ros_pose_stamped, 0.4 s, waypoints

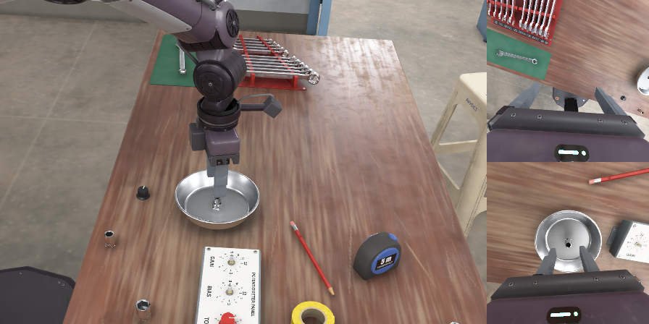R 489 -277 74, 0 0 -100, 0 -100 0, 46. L 504 87 221, 0 0 -100, 0 -100 0, 110. Camera 297 -1081 738, 23 77 -60, 97 -25 5
right_pose: {position: {x: 0.4888, y: -0.2767, z: 0.0744}, orientation: {x: -1.000, y: 0.000, z: 0.000, w: 0.000}}
right_gripper: {position: 0.0456}
left_pose: {position: {x: 0.5042, y: 0.0870, z: 0.2206}, orientation: {x: -1.000, y: 0.000, z: 0.001, w: 0.001}}
left_gripper: {position: 0.1100}

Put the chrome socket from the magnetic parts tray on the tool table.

right_pose: {position: {x: 0.4900, y: -0.2777, z: 0.0288}, orientation: {x: -1.000, y: 0.000, z: 0.001, w: 0.001}}
left_pose: {position: {x: 0.5044, y: 0.0870, z: 0.2205}, orientation: {x: -1.000, y: 0.000, z: 0.000, w: 0.000}}
